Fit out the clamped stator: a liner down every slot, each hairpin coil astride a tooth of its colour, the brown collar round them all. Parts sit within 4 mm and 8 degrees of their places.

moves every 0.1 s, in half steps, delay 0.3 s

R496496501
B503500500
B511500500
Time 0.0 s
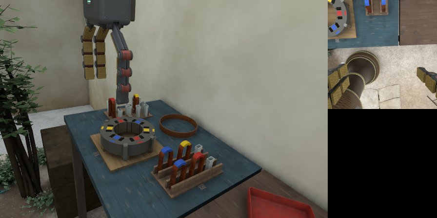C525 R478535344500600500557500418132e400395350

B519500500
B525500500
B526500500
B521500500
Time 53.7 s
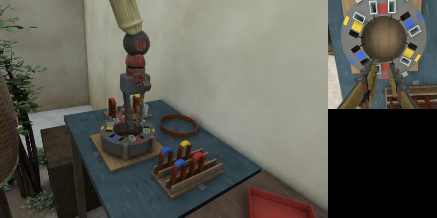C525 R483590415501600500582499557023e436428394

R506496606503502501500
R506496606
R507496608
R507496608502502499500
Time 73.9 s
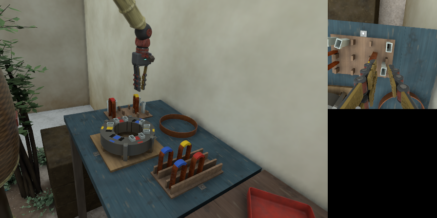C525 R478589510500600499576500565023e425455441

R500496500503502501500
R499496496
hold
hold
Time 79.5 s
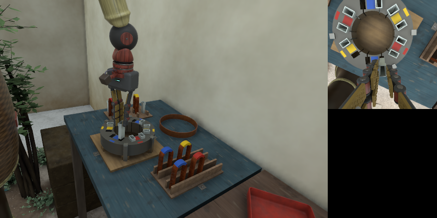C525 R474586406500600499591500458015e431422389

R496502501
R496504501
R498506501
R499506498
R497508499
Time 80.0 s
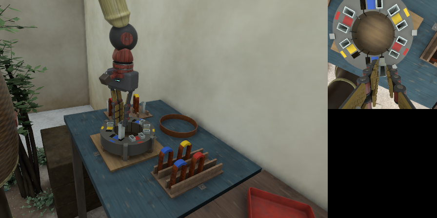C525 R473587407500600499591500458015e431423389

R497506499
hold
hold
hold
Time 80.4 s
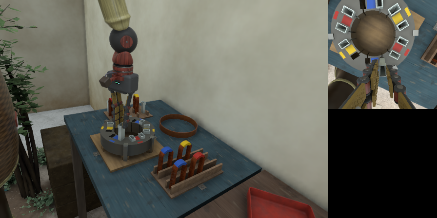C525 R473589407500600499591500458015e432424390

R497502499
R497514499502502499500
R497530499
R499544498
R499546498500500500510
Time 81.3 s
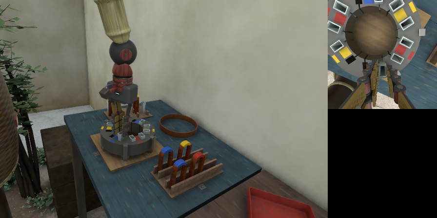C525 R473599407500600500590500457015e436432391

hold
hold
hold
hold
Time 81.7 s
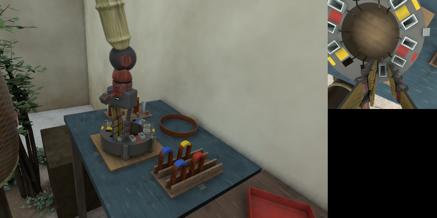C525 R473602407500600500590500457023e438434392

hold
R497490499
R497478499
R498460505500502500500
R495442515500504500500
R489442536500510500500
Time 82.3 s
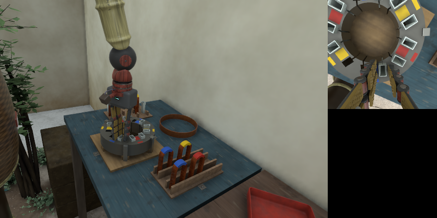C525 R473602407500600500590500457023e438434392

R479464565500518500500
R472486589500522500510
R471496602500526500500
R469496604500528500500
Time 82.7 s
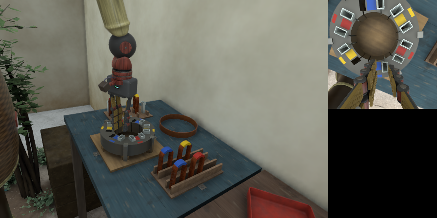C525 R472592410500600500589500454023e432426393

R469496603503528501500
R469496603503528501500
R469496603503528501500
R469496604502528499500
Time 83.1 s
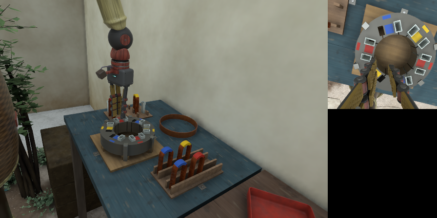C525 R466590431501600499578499438023e427427405

R469498603502528499500
R469498603503528501500
R471496602503528501500
R471496602503528501500
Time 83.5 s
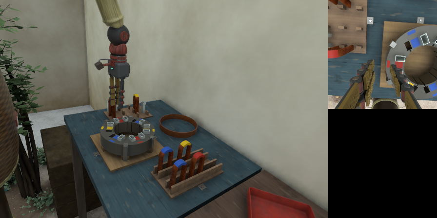C525 R460590454501600499564499423033e421429418

R471498602502528499500
R471496597502526499500
R473496584502522499500
R480496562503518501500
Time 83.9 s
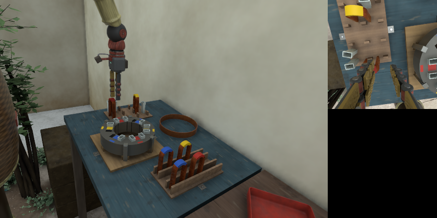C525 R453590476500600499546499411033e415434429

R489496536503510501500
R497494514
R498496501502502499500
hold
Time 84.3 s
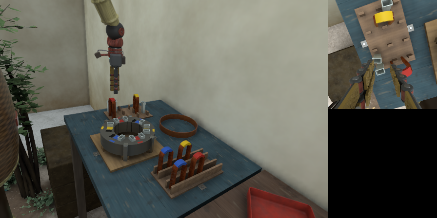C525 R447590495501600499531499405033e411439438

hold
R499498496
R499504496
R501512497
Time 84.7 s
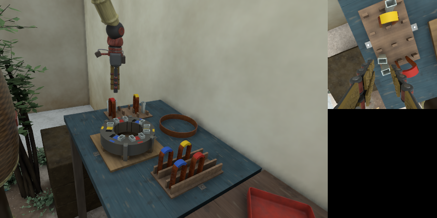C525 R447590497501600500529500404033e410440439

R501530497
R501548497
R499556496
R499550498503500501487
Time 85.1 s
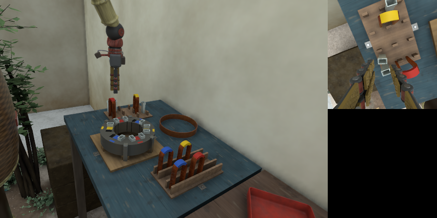C525 R447592497501600500529500404033e411441440

R499534496
R498518494
hold
R499498496
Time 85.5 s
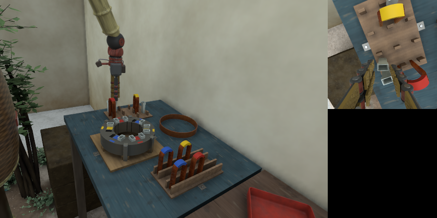C525 R447603498500600500529500404033e413450443

hold
hold
hold
R501498497500500500494
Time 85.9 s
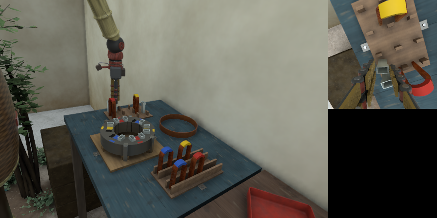C525 R447606497500600501529501404025e413451443

hold
hold
hold
R499492496
R499482498
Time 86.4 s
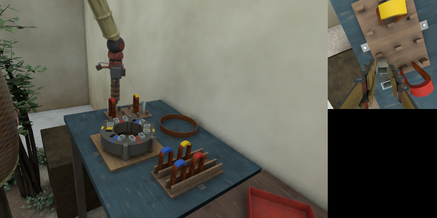C525 R447606497500600501529501404025e414452443

R499458498
R499424498
R499400492500502500500
R501394480500504500500
R507402459500508500500
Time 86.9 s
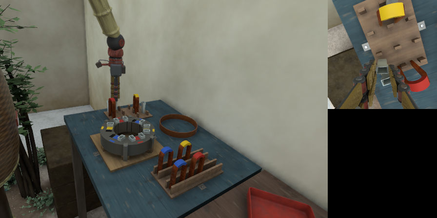C525 R447603497500600500529500404025e413449442

R512416438498514501500
R515440418499520503500
R518464402499524503500
R519482393498526501500
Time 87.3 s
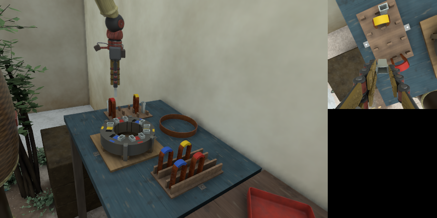C525 R448580492501600502525501403025e409432434

R519492393497524499500
R517496394497524499500
R517498394498526501500
R519498393498526501500
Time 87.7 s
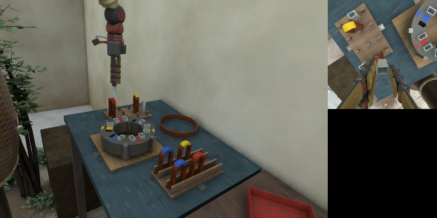C525 R452573471500600501507501400025e410421422

R519496393498524501500
R519496393499524498500
R519498393499526498500
R517506394498526501500
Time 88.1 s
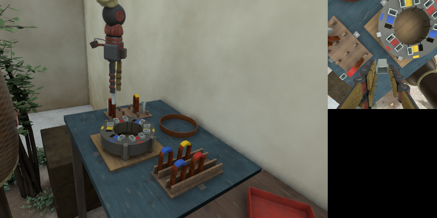C525 R456574449500600501489501401025e413417410

R519520398498524501500
R518538407497522499500
R515552418497520499500
R510550439497514499500
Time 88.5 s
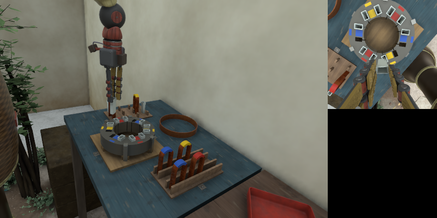C525 R461575427500600501471501404025e416414399

R505532462499508498500
R502514482499504498500
hold
hold
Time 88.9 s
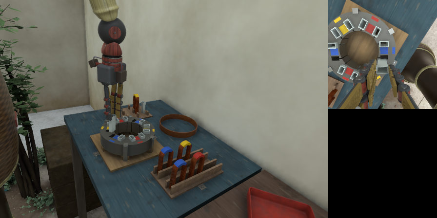C525 R464584413500600501459500409025e424419393

hold
hold
R499500498
R500502500
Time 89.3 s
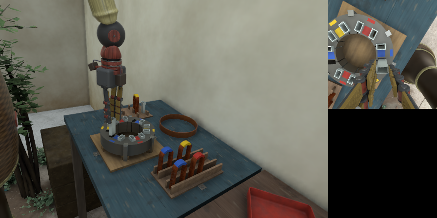C525 R464586411500600500458500409025e426420392

R498504501
R498504501
R497506499
R499508498
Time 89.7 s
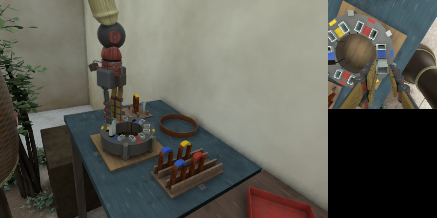C525 R464587411500600500458500409025e426421392

R499508498
hold
hold
R497496499
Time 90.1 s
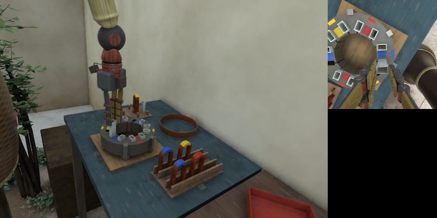C525 R464589411500600500458500409025e427422393

hold
R497502499
R497514499
R497530499
R499544498
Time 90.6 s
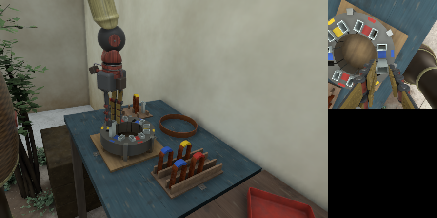C525 R464589411500600500458500409025e427423393

R499546498502500499510
R499536498502500499508
R499520498
R497506499
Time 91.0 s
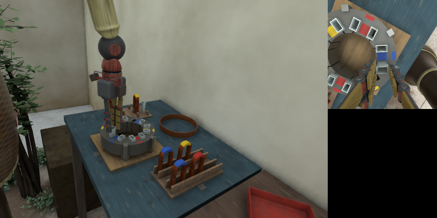C525 R464597411500600500458500409025e431428395

hold
hold
hold
hold
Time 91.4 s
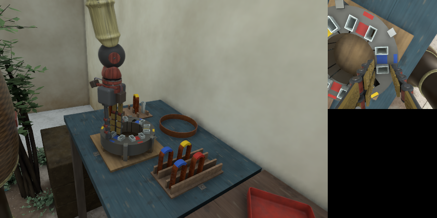C525 R464602411500600501458501409033e433433396

hold
R499490498
R499478498
R496460508500502500500
R489440523500504500500
R485438548500508500500
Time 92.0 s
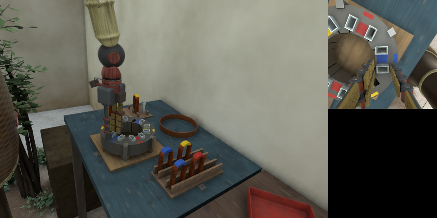C525 R464601411500600501458501409033e433432395

R476460575500514500500
R471482596500518500490
R471494604501520502500
R469496604501520502500
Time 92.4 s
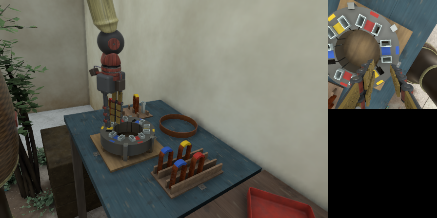C525 R462591416501600501455501411033e427424397

R467498603501520502500
R467496603502520499500
R469496603502520499500
R469496603503518501500
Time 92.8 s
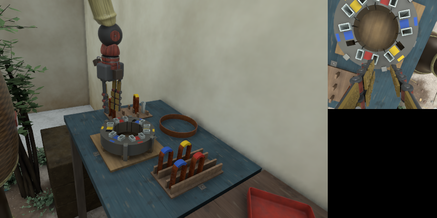C525 R456589438500600500443500418033e420424409

R469498603503518501500
R471498602503520501500
R471498602503520501500
R471498597503518501500
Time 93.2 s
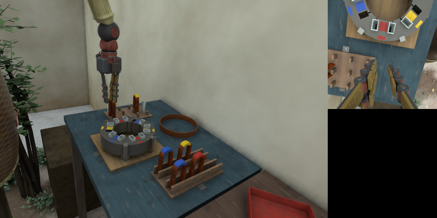C525 R449589460501600499432500427023e414428421

R473500584502516499500
R480502562502512499500
R488504536503508501500
R495502515
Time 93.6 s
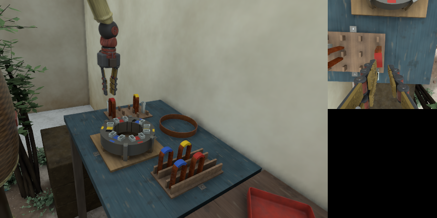C525 R443589483500600499422500437023e409433432

hold
hold
hold
hold
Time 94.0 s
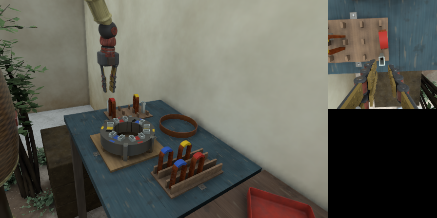C525 R440590493500600500418500443023e407436437

R499500498
R501508497
R501522496
R501540496
